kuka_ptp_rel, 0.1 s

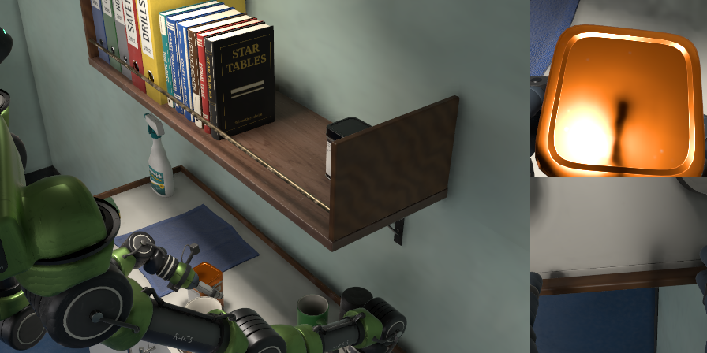R joints 0 39 36 0 -116 0, 600 -221 945, 0 0 -100, 100 0 0, 126, tips 0 -75 146, 12 74 147, -12 74 147. L joints 20 -8 98 -129 65 -126, 545 291 968, 64 14 -76, 20 -98 0, 73, tips 0 47 146, 12 -44 146, -12 -43 146. Torso joints 816. Camera -108 -958 2173, 48 70 -53, 82 -57 -2

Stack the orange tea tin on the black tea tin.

L: GRIP(64.8)
L: SET_thumb({thumb_x 0.0, thumb_y -9.4, thumb_z -1.0})
L: SET_index({index_x 0.0, index_y 2.1, index_z -0.5})
L: SET_middle({middle_x 0.0, middle_y 6.4, middle_z -0.5})
